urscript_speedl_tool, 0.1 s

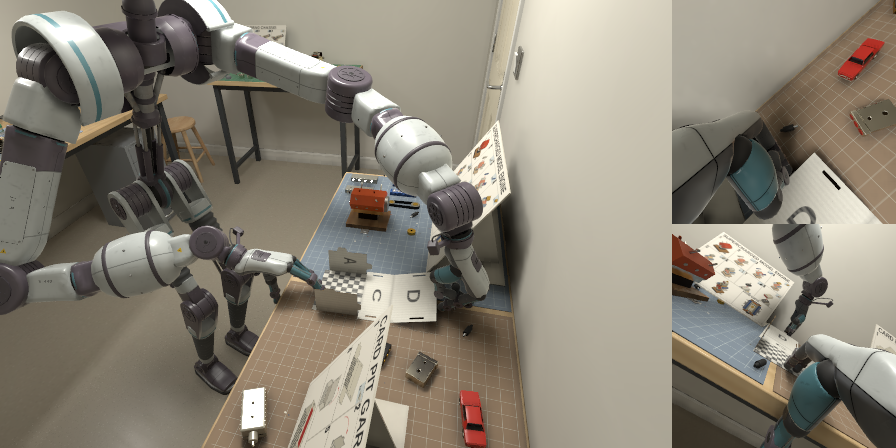R -127 716 700, 44 89 -12, 86 -45 -24, 119, tips 21 -14 152, 30 124 155, 6 130 155. L 218 679 619, -38 91 17, -83 -42 38, 0, tips 30 -54 100, 26 -59 153, 8 -54 93. Base. Camera 702, -3 58 81, 100 4 0

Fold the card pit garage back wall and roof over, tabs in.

speedl(in_tool([0.000, 0.000, 0.000, 0.00, 0.00, 0.00]), a=5) # right
rq_move(29) # right
set_thumb([0.000, 0.000, 0.000]) # right
set_index([0.000, 0.000, 0.000]) # right
set_middle([0.000, 0.000, 0.000]) # right
speedl(in_tool([0.012, 0.053, 0.015, 0.00, 0.00, 0.00]), a=5) # left
rq_move(255) # left
set_thumb([0.000, 0.000, 0.000]) # left
set_index([0.000, 0.000, 0.000]) # left
set_middle([0.000, 0.000, 0.000]) # left
set_base([0.000, 0.000, 0.00])
